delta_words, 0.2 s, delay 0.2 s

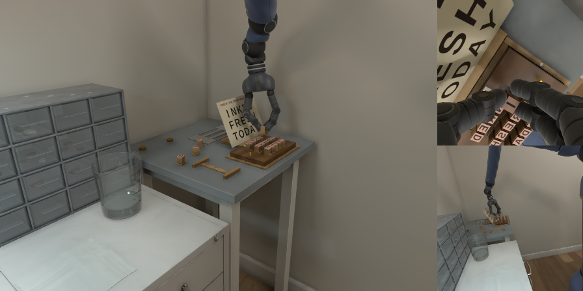R 152 333 1056, 14 98 -14, 98 -16 -13, 6, tips 0 -16 176, 15 9 176, -15 16 179. Base. Camera 409, 0 36 93, 100 1 0

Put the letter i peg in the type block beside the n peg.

R left 1 down 20 near 4 tipaway 2 cw 1 tipleft 2 close 6t500506498i500499500m500491497 B500500500
